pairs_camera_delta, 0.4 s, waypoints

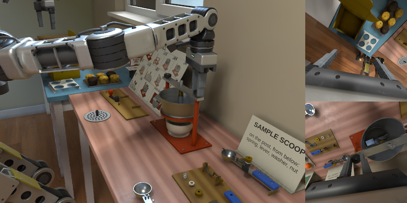R 137 -34 824, -1 92 39, -27 -38 88, 25. L -527 -379 1365, -1 92 39, 74 27 -61, 110. Base. Camera 494, 1 -92 -39

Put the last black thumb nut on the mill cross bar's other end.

R: position x=+0 y=+0 z=+0 rotation rx=-0.5 ry=+43.8 rz=+18.8 grip=-25 | L: position x=+0 y=+0 z=+0 | base forward=+0 left=+0 turn_left=+0.0
